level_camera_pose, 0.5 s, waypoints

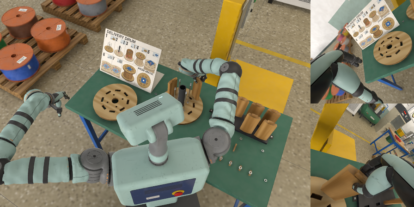R 238 1100 928, 1 100 -1, 92 -1 39, 14, tips 13 27 103, 18 54 105, 3 54 104. L -446 943 651, 0 100 0, -16 0 -99, 81, tips 13 10 103, 18 -89 104, 3 -90 105. Base. Camera 1289, -1 82 57, 100 1 0
R559775482501600499592499539014t500500500i500500500m500500500 L389736413500600500484500401081t500500500i500500500m500500500 B500500500

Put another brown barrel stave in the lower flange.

R547775491501600500546500589000t501516495i499488496m500495498 L389736413501600500485500401081 B500500501
